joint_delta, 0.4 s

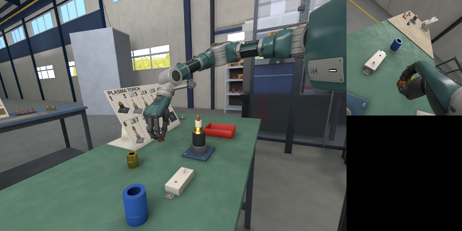R joints 90 34 -107 90 103 -38 -21, 570 4 968, 1 1 -100, 36 93 1, 13, tips 15 33 124, 23 61 125, 6 61 126, -10 41 57, -22 41 51. Torso joints 758. Base. Camera 395 530 1176, 22 -94 -24, -97 -21 -6

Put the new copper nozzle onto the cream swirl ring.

R573618527646557414442487t500512497i499495499m500493497r499501499l500500500 T499 B500500500
